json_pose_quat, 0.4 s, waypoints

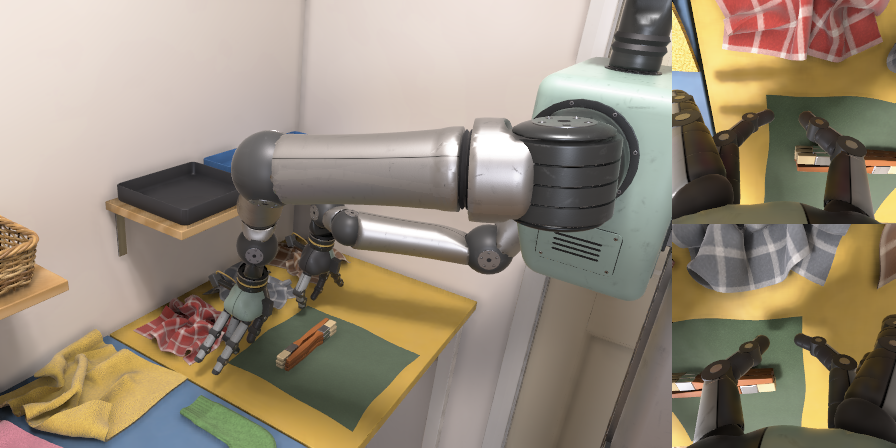R 605 -109 843, 13 0 -99, 0 -100 0, 28, tips 0 -26 145, 23 102 129, 0 20 146, -23 99 132. L 609 121 844, 14 0 -99, 0 -100 1, 28, tips 0 27 145, 23 -100 132, 0 -19 146, -23 -101 131. Base. Camera -24 854 1549, 47 -79 -41, -84 -54 8
{"right": {"position": [0.605, -0.109, 0.843], "rotation": [0.001, -0.998, 0.002, -0.067], "gripper": 0.028, "thumb": [0.000, -0.026, 0.145], "index": [0.023, 0.102, 0.129], "middle": [0.000, 0.020, 0.146], "ring": [-0.023, 0.099, 0.132]}, "left": {"position": [0.609, 0.121, 0.844], "rotation": [0.002, 0.998, 0.002, 0.069], "gripper": 0.028, "thumb": [0.000, 0.027, 0.145], "index": [0.023, -0.100, 0.132], "middle": [0.000, -0.019, 0.146], "ring": [-0.023, -0.101, 0.131]}, "base": [0.000, 0.000, 0.000]}

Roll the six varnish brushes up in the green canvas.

{"right": {"position": [0.611, -0.107, 0.835], "rotation": [-0.001, -0.998, 0.001, -0.067], "gripper": 0.026, "thumb": [0.000, -0.023, 0.145], "index": [0.023, 0.103, 0.129], "middle": [0.000, 0.021, 0.146], "ring": [-0.023, 0.103, 0.129]}, "left": {"position": [0.613, 0.118, 0.836], "rotation": [0.002, 0.998, 0.002, 0.070], "gripper": 0.022, "thumb": [0.000, 0.023, 0.145], "index": [0.023, -0.103, 0.129], "middle": [0.000, -0.021, 0.146], "ring": [-0.023, -0.103, 0.129]}}
